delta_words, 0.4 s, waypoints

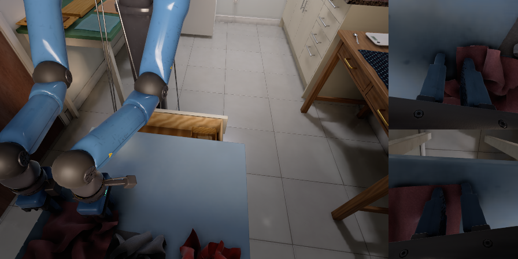R -369 592 222, 0 100 0, -12 0 99, 23. L -224 592 209, 0 100 1, 3 1 -100, 23. Base. Camera 727, 2 76 65, 100 -3 0

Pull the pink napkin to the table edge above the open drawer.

R up 7 near 1 cw 1 L right 3 up 8 near 4 ccw 3 B500500500
